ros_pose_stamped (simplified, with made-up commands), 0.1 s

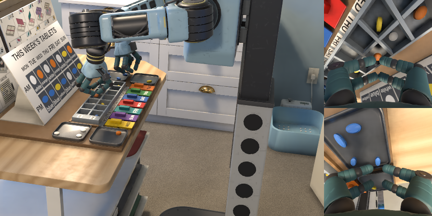R 373 -243 808, -27 7 -96, -24 -97 0, 15, tips 19 -16 109, 19 16 110, -19 16 109, -19 -16 109. L 443 -12 813, 13 -12 -98, 70 72 0, 5, tips 19 10 110, 19 -12 110, -19 -7 108, -19 8 109. Base. Camera -84 1421 1492, 17 -88 -43, -98 -21 3
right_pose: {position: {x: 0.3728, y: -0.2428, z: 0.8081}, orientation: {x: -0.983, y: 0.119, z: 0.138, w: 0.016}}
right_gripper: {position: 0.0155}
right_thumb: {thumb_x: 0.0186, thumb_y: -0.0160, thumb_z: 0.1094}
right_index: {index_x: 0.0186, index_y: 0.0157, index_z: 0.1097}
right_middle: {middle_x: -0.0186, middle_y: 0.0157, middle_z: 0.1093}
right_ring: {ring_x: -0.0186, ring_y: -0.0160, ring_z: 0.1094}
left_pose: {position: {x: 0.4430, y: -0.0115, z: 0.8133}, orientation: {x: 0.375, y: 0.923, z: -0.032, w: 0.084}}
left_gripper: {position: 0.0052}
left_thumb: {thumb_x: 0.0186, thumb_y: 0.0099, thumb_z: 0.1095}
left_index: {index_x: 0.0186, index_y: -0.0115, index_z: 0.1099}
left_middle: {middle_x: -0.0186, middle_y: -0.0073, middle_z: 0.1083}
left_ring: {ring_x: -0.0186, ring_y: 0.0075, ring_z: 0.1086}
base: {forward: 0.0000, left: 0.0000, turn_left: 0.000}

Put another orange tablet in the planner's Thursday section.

right_pose: {position: {x: 0.3727, y: -0.2426, z: 0.7983}, orientation: {x: -0.983, y: 0.120, z: 0.137, w: 0.017}}
right_gripper: {position: 0.0156}
right_thumb: {thumb_x: 0.0186, thumb_y: -0.0161, thumb_z: 0.1094}
right_index: {index_x: 0.0186, index_y: 0.0158, index_z: 0.1096}
right_middle: {middle_x: -0.0186, middle_y: 0.0157, middle_z: 0.1090}
right_ring: {ring_x: -0.0186, ring_y: -0.0162, ring_z: 0.1093}
left_pose: {position: {x: 0.4430, y: -0.0114, z: 0.8077}, orientation: {x: 0.375, y: 0.922, z: -0.032, w: 0.084}}
left_gripper: {position: 0.0000}
left_thumb: {thumb_x: 0.0186, thumb_y: 0.0083, thumb_z: 0.1088}
left_index: {index_x: 0.0186, index_y: -0.0092, index_z: 0.1082}
left_middle: {middle_x: -0.0186, middle_y: -0.0074, middle_z: 0.1078}
left_ring: {ring_x: -0.0186, ring_y: 0.0072, ring_z: 0.1083}
base: {forward: 0.0000, left: 0.0001, turn_left: 0.000}
